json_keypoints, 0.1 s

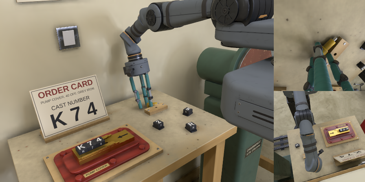R 639 -10 882, -27 -2 -96, -21 -97 8, 39. Base. Camera -86 520 1318, 77 -51 -38, -58 -82 -6
{"arm": {"points": [671.9, -7.7, 997.5, 645.5, 19.1, 879.7, 633.0, -38.6, 884.3]}, "base": [0.0, 0.0, 0.000]}

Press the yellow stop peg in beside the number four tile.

{"arm": {"points": [671.7, -7.7, 996.5, 643.3, 8.9, 879.6, 635.2, -28.4, 882.5]}}
